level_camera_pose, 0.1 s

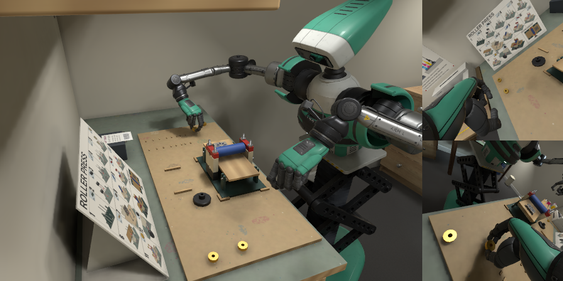R -69 573 1186, 0 100 0, 78 0 -63, 18, tips 15 30 124, 24 63 125, 7 63 124, -10 41 58, -21 40 53. L 187 430 559, -1 100 0, 93 1 36, 12, tips 17 -28 107, 17 -66 108, 7 -43 74, -10 -40 66, -21 -39 59. Base. Camera 1415, 0 47 88, 100 -1 0
R483643546500600500578500437018t500500500i500500500m500500500r500500500l500500500 L547608390499600500593501536012t500500500i500500500m500500500r500500500l500500500 B500500500

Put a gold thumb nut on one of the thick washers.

R485637536500600500582500443004t501511497i499494498m500497499l500500499 L547608390499600500593501536013r500500499l501500500
